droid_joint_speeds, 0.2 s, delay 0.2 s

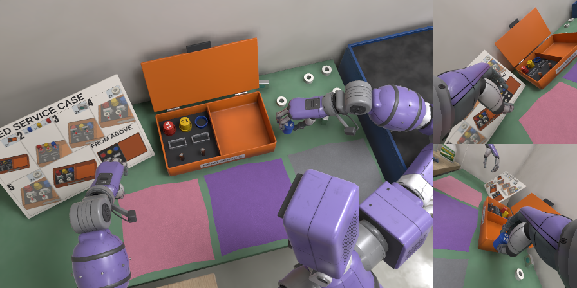R joints 110 88 -57 128 105 -52 -4, 452 -220 125, 21 21 -96, 68 67 29, 24, tips 15 27 124, 24 66 125, 6 66 125, -10 43 56. L joints 143 61 -81 86 108 -69 -13, 590 258 203, 13 -11 -98, -75 64 -17, 37, tips 15 -20 124, 21 -73 126, 4 -73 125, -12 -73 121. Torso joints 305. Base. Camera 114 297 1300, 33 -25 -91, -64 -77 -3

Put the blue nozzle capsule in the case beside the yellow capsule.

[0.16, -0.59, -0.21, -0.05, -1.04, -0.27, 1.20, 0.90, 0.000, 0.000, 0.000, 0.000, 0.000, 0.000, 0.000, 0.000, 0.000, 0.000, 0.000, 0.000, -0.01, 0.00, -0.02, 0.00, 0.00, 0.02, -0.01, 0.61, 0.000, 0.000, 0.000, 0.000, 0.000, 0.000, 0.000, 0.000, 0.000, 0.000, 0.000, 0.000, 0.008, 0.000, 0.000, 0.00]
